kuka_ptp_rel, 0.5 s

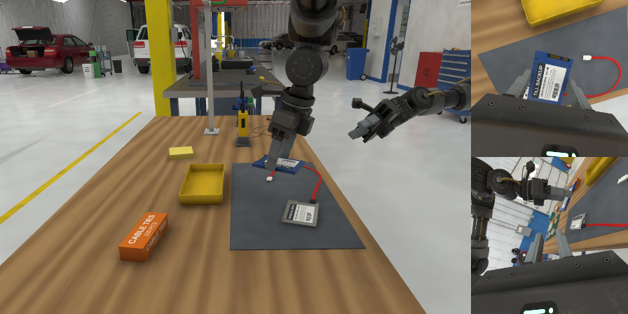R joints 48 29 -70 96 -20 20 -76, 498 48 150, 3 100 -4, 59 -5 -81, 25. L joints 103 30 -120 101 -63 -8 -5, 580 258 110, 25 7 -97, 26 -97 0, 69. Torso joints 738. Camera 169 800 362, 67 -66 -34, -71 -71 -1

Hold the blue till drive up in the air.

R: PTP_REL {A1 -10.06, A2 0.43, A3 5.20, A4 4.20, A5 6.48, A6 -9.18, A7 12.37}
L: PTP_REL {A1 -0.09, A2 -4.39, A3 1.21, A4 -0.98, A5 3.19, A6 1.53, A7 -13.58}
L: GRIP(59.1)
